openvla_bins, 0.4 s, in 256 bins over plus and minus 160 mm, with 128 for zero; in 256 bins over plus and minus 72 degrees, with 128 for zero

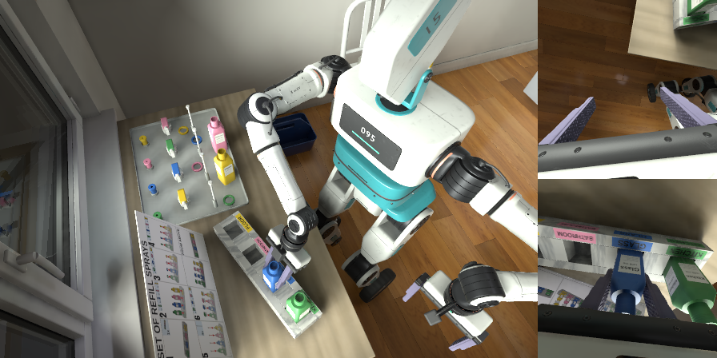R 14 289 1089, -28 71 65, 60 65 -45, 54. L 386 336 867, 2 56 83, -60 -66 46, 128. Base. Camera 1168, -2 -56 -83

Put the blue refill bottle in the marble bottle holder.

128 128 128 128 128 128 151 128 128 128 128 128 128 255 128 128 128
